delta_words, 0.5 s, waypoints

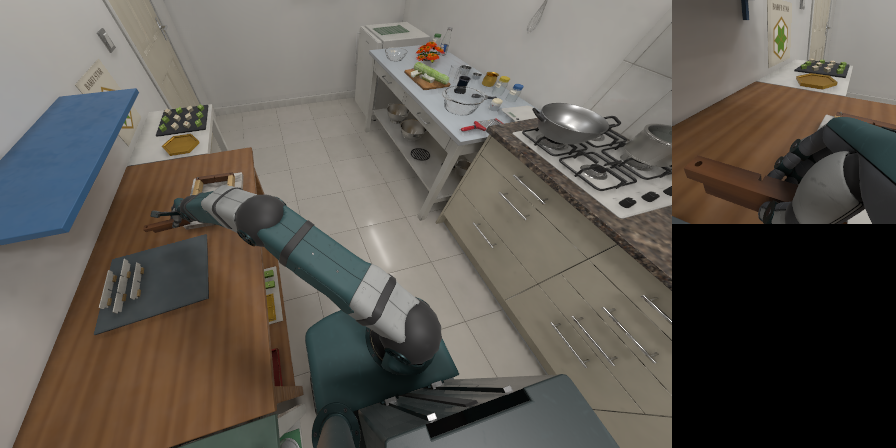R -580 653 480, -60 78 -20, -33 -1 95, 16, tips 15 31 124, 24 62 125, 7 62 125. Base. Camera 753, 0 81 58, 100 0 0

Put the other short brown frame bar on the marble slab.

R up 1 near 1 tipaway 0 close 14t501510497i499495498m500495498 B549500503
